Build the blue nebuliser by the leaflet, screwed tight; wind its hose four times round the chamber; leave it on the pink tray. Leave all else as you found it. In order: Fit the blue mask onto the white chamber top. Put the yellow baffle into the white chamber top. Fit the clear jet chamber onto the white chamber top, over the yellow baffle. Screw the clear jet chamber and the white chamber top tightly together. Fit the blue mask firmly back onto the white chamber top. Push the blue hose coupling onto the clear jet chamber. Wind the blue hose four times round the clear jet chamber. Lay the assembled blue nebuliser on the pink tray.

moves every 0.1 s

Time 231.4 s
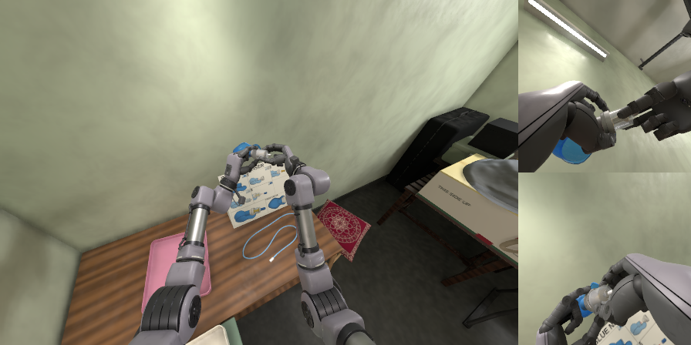C544 R506600378411527536534489593027t515526624i522569625m505568625r489541560l473538555e543636269 L498603381571504570519595475021t514477624i523427625m505454563r488457556l472459551e458615264 E487544

R500500500499500501500
R500500500492502503500r500501497l500501498
R500500500485505506500
R499500500481506507500
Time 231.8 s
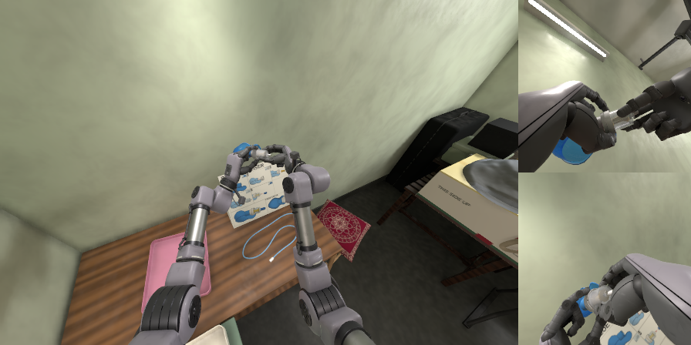C544 R506600378411527536538504592027t514526624i522569625m505568625r488542557l473539552e541635269 L498603381571504570519595475021t515477624i523427625m505454563r488457556l472459551e458615264 E487544

R499500500481506508500t507541480m500477489r500501499l500501499
R500501500480506508500
R500501500481506507500
R500500500488504504500
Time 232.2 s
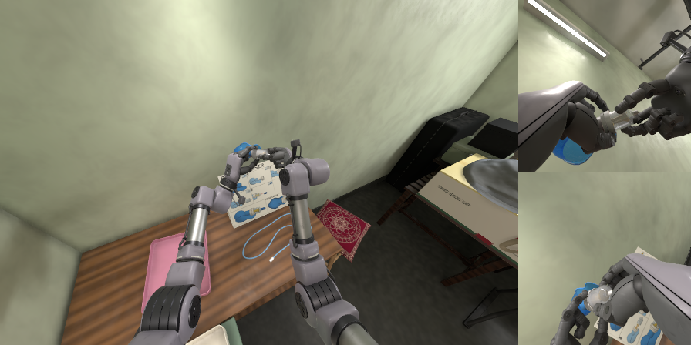C544 R506600378411527536544532584027t515526624i522569625m505568625r488543556l472540552e539630273 L498603381571504570519595475021t515477624i523427625m505454563r488457556l472459551e458615264 E487544

R500500500
R500501500499500500500
hold
R500500500499500501500
